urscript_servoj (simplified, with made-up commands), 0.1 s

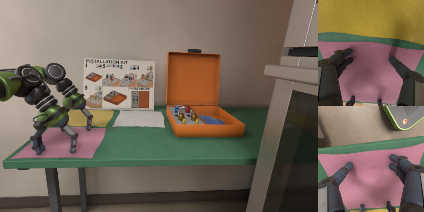R joints -35 20 75 -37 -82 -108, 551 32 17, -1 1 -100, -81 58 1, 85, tips 0 -52 146, 12 50 147, -12 50 147. L joints 0 23 71 24 -62 139, 662 186 17, -1 1 -100, 81 -58 -1, 84, tips 0 51 145, 12 -50 147, -12 -50 147. Torso joints 668. Base. Camera 441 -604 343, 63 72 -27, 76 -65 5
right: servoj([-0.6132, 0.3421, 1.3157, -0.6496, -1.4258, -1.8845])
right: rq_move(84)
right: set_thumb([0.000, -0.052, 0.146])
right: set_index([0.012, 0.050, 0.147])
right: set_middle([-0.012, 0.050, 0.147])
left: servoj([0.0041, 0.3982, 1.2329, 0.4255, -1.0812, 2.4195])
left: rq_move(85)
left: set_thumb([0.000, 0.051, 0.145])
left: set_index([0.012, -0.050, 0.147])
left: set_middle([-0.012, -0.050, 0.147])
set_torso([0.668])
set_base([0.000, 0.000, 0.0000])

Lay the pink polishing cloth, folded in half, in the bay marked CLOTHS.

right: servoj([-0.6099, 0.3478, 1.2981, -0.6430, -1.4212, -1.8845])
right: rq_move(83)
right: set_thumb([0.000, -0.052, 0.145])
right: set_index([0.012, 0.051, 0.147])
right: set_middle([-0.012, 0.050, 0.146])
left: servoj([0.0037, 0.4035, 1.2146, 0.4262, -1.0750, 2.4168])
left: rq_move(84)
set_base([0.000, 0.000, -0.0001])
